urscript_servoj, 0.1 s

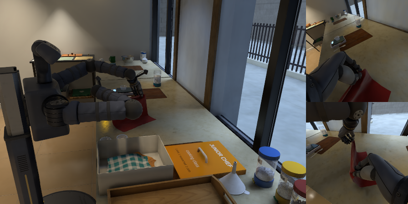R joints 90 25 -87 133 40 -81 136, 431 74 162, 12 65 -75, 98 -18 0, 0, tips 15 43 126, 23 53 126, 4 49 127, -13 47 122, -28 48 109. L joints 106 21 -104 82 64 -93 133, 673 145 162, 33 -11 -94, -38 -92 -2, 0, tips 15 -33 123, 22 -46 124, 4 -44 124, -13 -47 122, -28 -48 110. Torso joints 561. Base. Camera -43 -1274 707, 46 81 -35, 87 -49 1
servoj([1.5776, 0.4327, -1.5130, 2.3151, 0.7034, -1.4175, 2.3745]) # right
rq_move(255) # right
set_thumb([0.015, 0.043, 0.126]) # right
set_index([0.023, 0.053, 0.126]) # right
set_middle([0.004, 0.049, 0.127]) # right
set_ring([-0.013, 0.047, 0.122]) # right
set_little([-0.028, 0.048, 0.109]) # right
servoj([1.8510, 0.3710, -1.8218, 1.4234, 1.1228, -1.6239, 2.3203]) # left
rq_move(255) # left
set_thumb([0.015, -0.033, 0.123]) # left
set_index([0.022, -0.046, 0.124]) # left
set_middle([0.004, -0.044, 0.124]) # left
set_ring([-0.013, -0.047, 0.122]) # left
set_little([-0.028, -0.048, 0.110]) # left
set_torso([0.561])
set_base([0.000, 0.000, 0.0000])

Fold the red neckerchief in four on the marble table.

servoj([1.5547, 0.4087, -1.5311, 2.3135, 0.6566, -1.4223, 2.3959]) # right
set_thumb([0.016, 0.062, 0.119]) # right
set_index([0.020, 0.039, 0.121]) # right
set_middle([0.004, 0.043, 0.124]) # right
set_ring([-0.013, 0.048, 0.122]) # right
servoj([1.8408, 0.3856, -1.8312, 1.4364, 1.1111, -1.6231, 2.3287]) # left
set_thumb([0.016, -0.043, 0.120]) # left
set_index([0.020, -0.039, 0.121]) # left
set_middle([0.004, -0.043, 0.123]) # left
set_base([0.000, 0.000, -0.0001])
